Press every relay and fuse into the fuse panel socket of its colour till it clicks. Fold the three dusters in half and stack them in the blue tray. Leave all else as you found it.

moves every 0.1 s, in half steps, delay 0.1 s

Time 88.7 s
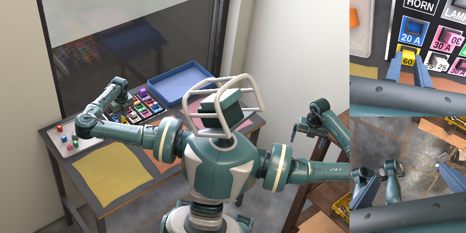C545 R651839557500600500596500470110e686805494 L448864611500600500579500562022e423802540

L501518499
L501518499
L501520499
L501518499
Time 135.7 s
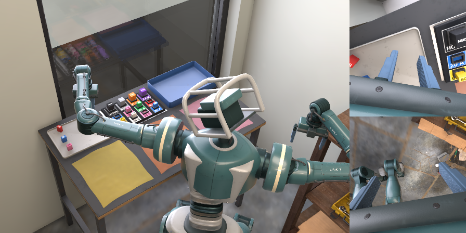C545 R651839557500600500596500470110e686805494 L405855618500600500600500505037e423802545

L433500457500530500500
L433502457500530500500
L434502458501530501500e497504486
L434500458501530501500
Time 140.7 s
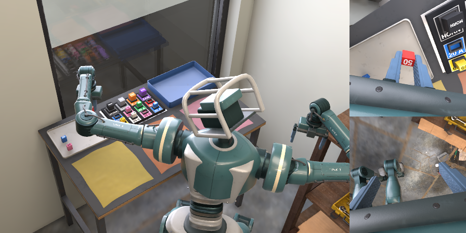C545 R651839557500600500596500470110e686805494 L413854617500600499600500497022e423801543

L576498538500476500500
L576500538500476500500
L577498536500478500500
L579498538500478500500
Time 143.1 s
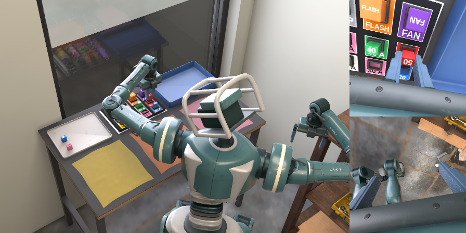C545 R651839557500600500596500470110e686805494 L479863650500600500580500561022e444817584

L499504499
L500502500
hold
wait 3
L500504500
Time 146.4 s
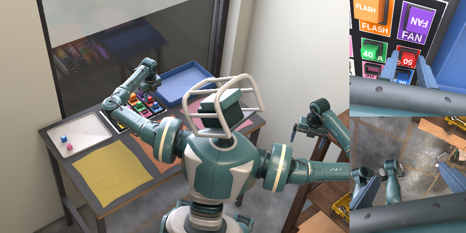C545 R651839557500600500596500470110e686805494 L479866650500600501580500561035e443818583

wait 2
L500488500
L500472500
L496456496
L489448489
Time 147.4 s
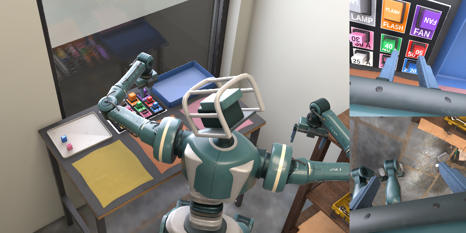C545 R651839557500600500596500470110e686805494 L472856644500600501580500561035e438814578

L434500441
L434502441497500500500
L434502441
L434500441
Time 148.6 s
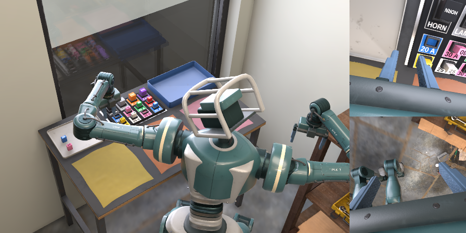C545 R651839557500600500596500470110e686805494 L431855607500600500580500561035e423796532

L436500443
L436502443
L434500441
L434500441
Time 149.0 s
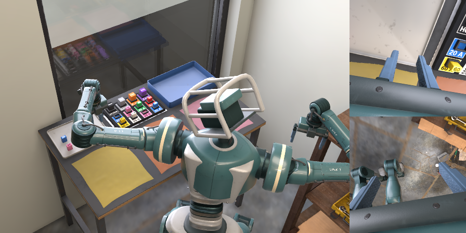C545 R651839557500600500596500470110e686805494 L418855595500600500580500561035e424793520

L434500441
L436500443
L434500441
L436502443500500500500
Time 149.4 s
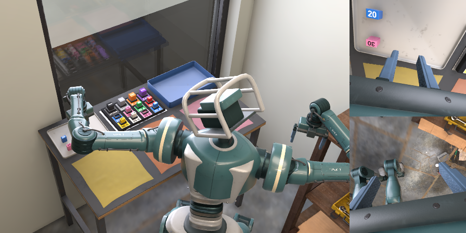C545 R651839557500600500596500470110e686805494 L404855582500600500580500561035e426791511

L443508450
L452516460
L472522477e499516493
L490526490e497516497
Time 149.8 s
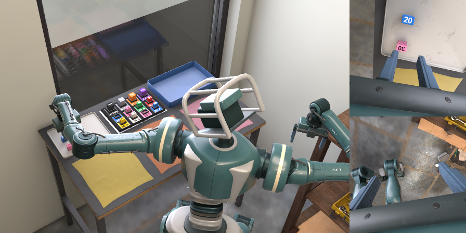C545 R651839557500600500596500470110e686805494 L392857571500600500580500561035e428792506

L499518499e499504501
Le499498504
hold
hold
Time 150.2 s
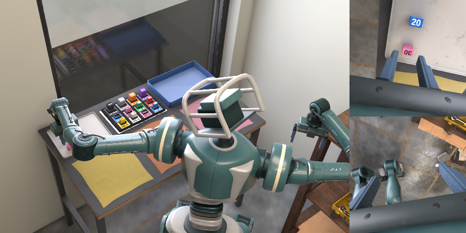C545 R651839557500600500596500470110e686805494 L390860570500600500580500561035e427794506

L500504500
L501508501
L501514501
L500520503501502499500
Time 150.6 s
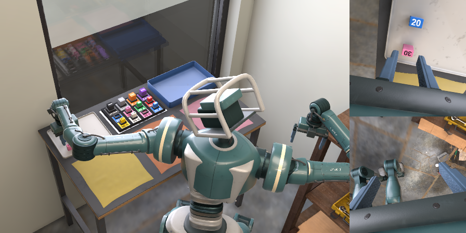C545 R651839557500600500596500470110e686805494 L391861570500600500580500561035e427794506

L499524501
L499526501
L500524500
L500522500
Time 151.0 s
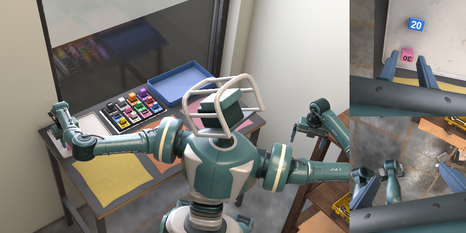C545 R651839557500600500596500470110e686805494 L390866570500600500580500560035e427795506

L500518500
L500512500
hold
hold
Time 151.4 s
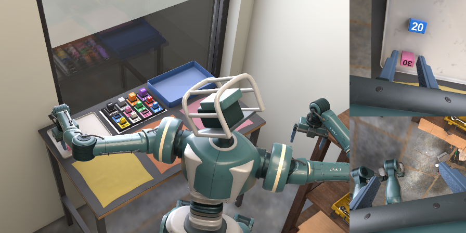C545 R651839557500600500596500470110e686805494 L390870570500600500580500560035e426796507

hold
L500500500500500500465
hold
hold
hold
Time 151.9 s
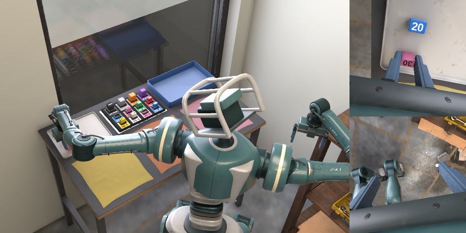C545 R651839557500600500596500470110e686805494 L390870570500600500580500560022e426796507

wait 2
L500488500
L500474500
L501454499
L504442501
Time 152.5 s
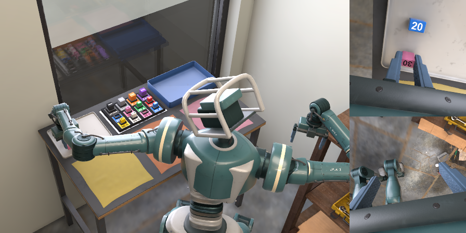C545 R651839557500600500596500470110e686805494 L390867570500600500580500560022e427795507

L518440513
L538450527
L556470540
L569490548e496498515
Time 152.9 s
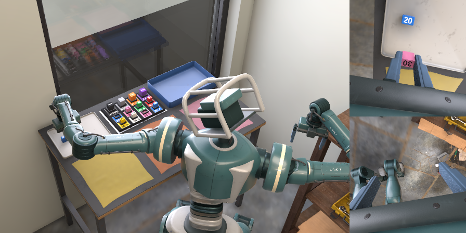C545 R651839557500600500596500470110e686805494 L394856573500600500580500560022e428792506

L571498550e491506525
L571498550500500500500
L571500550
L570500552
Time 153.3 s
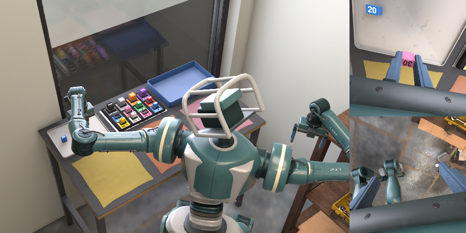C545 R651839557500600500596500470110e686805494 L409854584500600500580500560022e426792511

L571498553500500500500
L573498552
L571498550
L570498552
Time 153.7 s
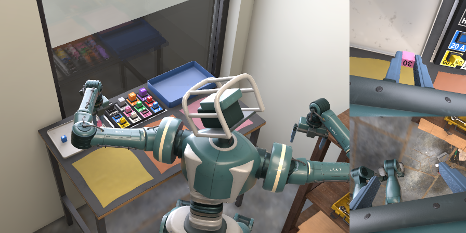C545 R651839557500600500596500470110e686805494 L424854595500600500580500560022e424792520

L570500552
L571500550500500500500
L571498550
L573498552
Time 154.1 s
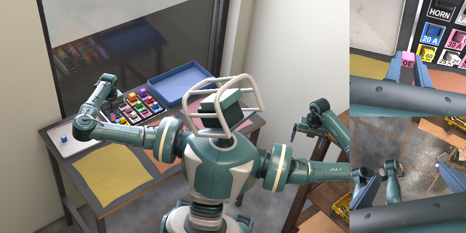C545 R651839557500600500596500470110e686805494 L439854605500600500580500560022e423795532

L571498553
L570500552
L570498552
L571498550
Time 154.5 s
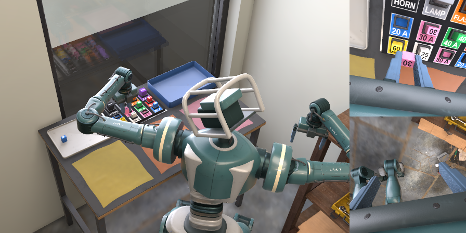C545 R651839557500600500596500470110e686805494 L454854616500600500580500560022e424802548

L571500553
L567504549
L553522538
L535538525
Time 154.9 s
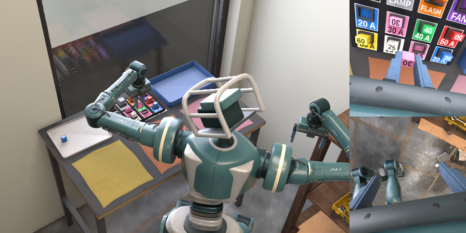C545 R651839557500600500596500470110e686805494 L469854627500600499580500560022e429810564

L514542512
L504534504
L500520500
hold
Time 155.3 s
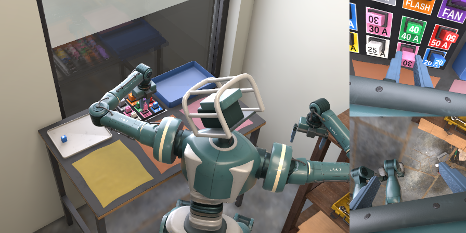C545 R651839557500600500596500470110e686805494 L473862631500600500580500560022e432813568

hold
hold
L499500501
L499504501
L499506501
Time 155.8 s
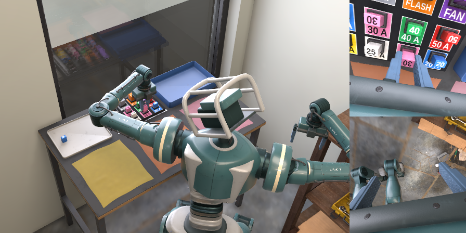C545 R651839557500600500596500470110e686805494 L473863630500600500580500560022e432813568

L499506499
hold
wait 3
L500502500
L501504501
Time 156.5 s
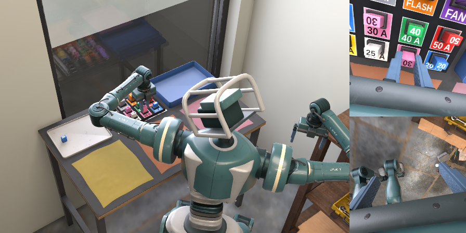C545 R651839557500600500596500470110e686805494 L473864630500600500580500560022e431813568

L500508500
L500510500
L500510500
L500512500
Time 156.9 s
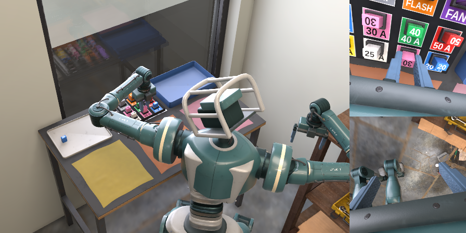C545 R651839557500600500596500470110e686805494 L473865630500600500580500560022e431813568

L500514500
L500518500
L500518500
L500520500
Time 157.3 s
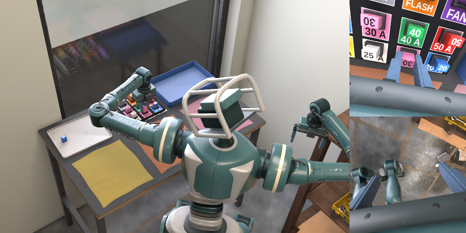C545 R651839557500600500596500470110e686805494 L473866630500600500580500560022e431814568

L500522500
L500518500
hold
hold
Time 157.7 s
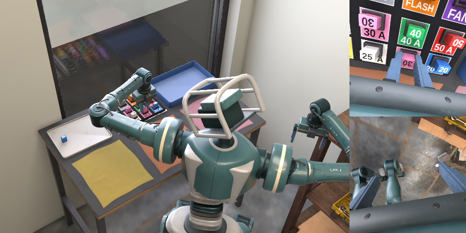C545 R651839557500600500596500470110e686805494 L473867630500600500580500560022e432814568

hold
L500514500
L500512500
L500508500
L500504500
L500500500
L500498500
L500496500
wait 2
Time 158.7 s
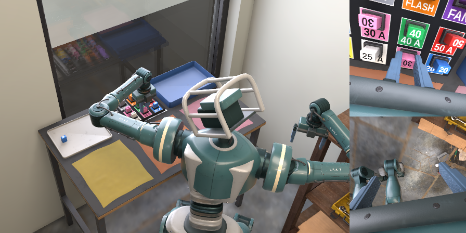C545 R651839557500600500596500470110e686805494 L473867630500600500580500560022e432814568

L500498500500498500513
hold
hold
L500500500
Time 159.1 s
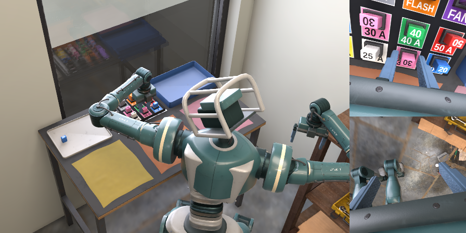C545 R651839557500600500596500470110e686805494 L473866630500600500579500561035e432814568

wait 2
L500488500
L499472499
L493456496
L483450491
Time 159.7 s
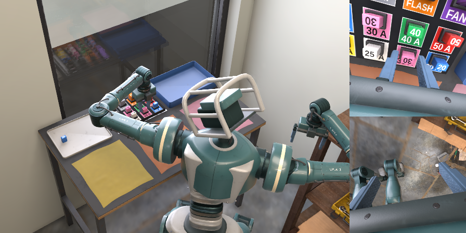C545 R651839557500600500596500470110e686805494 L473864630500600500579500561035e432813568

L459462478
L435482465
L423496458
L420500458
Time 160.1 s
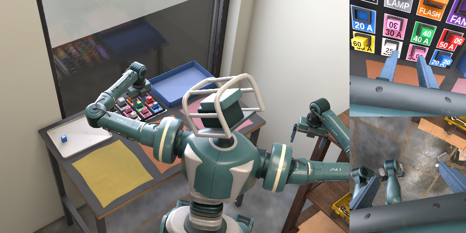C545 R651839557500600500596500470110e686805494 L465856626500600500579500561035e428809561

L421500459500498500500e480468433
L421500459
L421500459
L420500458
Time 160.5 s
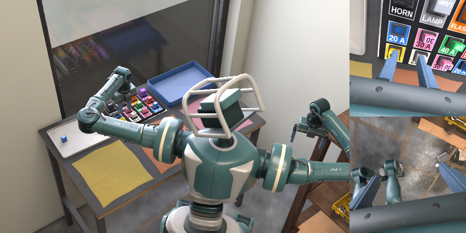C545 R651839557500600500596500470110e686805494 L448856618500600500579500561035e424801546

L420500458500498500500
L419500459
L420502458
L421502459
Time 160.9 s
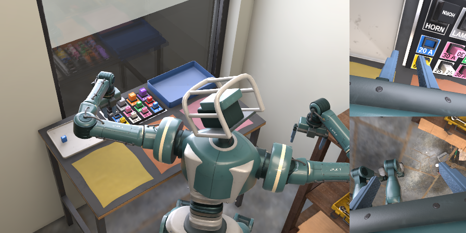C545 R651839557500600500596500470110e686805494 L431856609500600500578500562035e423796534

L421500459500498500500
L420500461
L421500459e502500470
L421500459
